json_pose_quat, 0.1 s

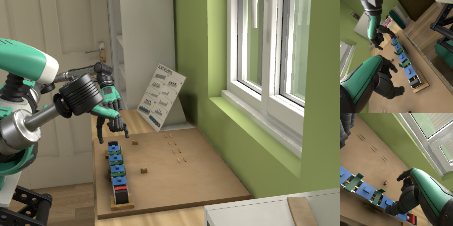R 433 29 163, 11 -14 -98, 99 1 11, 54, tips 15 0 124, 15 94 125, 6 44 74, -10 40 66, -21 39 59. L 432 231 167, 13 -4 -99, -2 100 -4, 28, tips 14 -17 125, 15 -77 126, 6 -43 74, -10 -40 66, -21 -39 60. Base. Camera 396 -1399 686, 16 94 -30, 98 -18 -4
{"right": {"position": [0.433, 0.029, 0.163], "rotation": [0.091, 0.703, 0.706, -0.012], "gripper": 0.054, "thumb": [0.015, 0.000, 0.124], "index": [0.015, 0.094, 0.125], "middle": [0.006, 0.044, 0.074], "ring": [-0.010, 0.040, 0.066], "little": [-0.021, 0.039, 0.059]}, "left": {"position": [0.432, 0.231, 0.167], "rotation": [0.067, -0.013, 0.997, -0.019], "gripper": 0.028, "thumb": [0.014, -0.017, 0.125], "index": [0.015, -0.077, 0.126], "middle": [0.006, -0.043, 0.074], "ring": [-0.010, -0.040, 0.066], "little": [-0.021, -0.039, 0.060]}, "base": [0.000, 0.000, 0.000]}

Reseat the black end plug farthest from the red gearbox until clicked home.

{"right": {"position": [0.433, 0.030, 0.176], "rotation": [0.090, 0.703, 0.706, -0.012], "middle": [0.006, 0.044, 0.073], "ring": [-0.010, 0.040, 0.065]}, "left": {"position": [0.433, 0.231, 0.179], "rotation": [0.066, -0.013, 0.998, -0.019], "thumb": [0.015, -0.017, 0.125], "middle": [0.006, -0.044, 0.074]}}
